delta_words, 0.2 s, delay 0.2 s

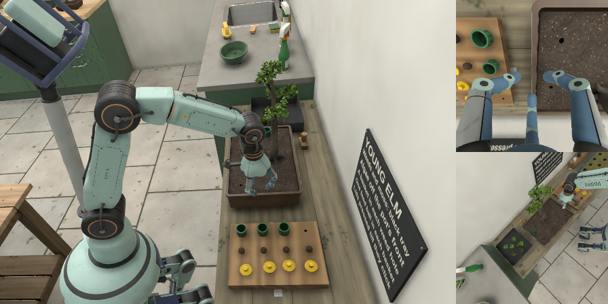R 7 774 652, 4 100 0, 53 -2 85, 45, tips 0 -30 147, 26 15 147, -27 15 147. Base. Camera 911, -8 68 73, 99 12 0

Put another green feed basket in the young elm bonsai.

R right 60 down 16 near 90 tipnear 1 tipleft 2 close 1t500501500i500500500m500500500 B500500500
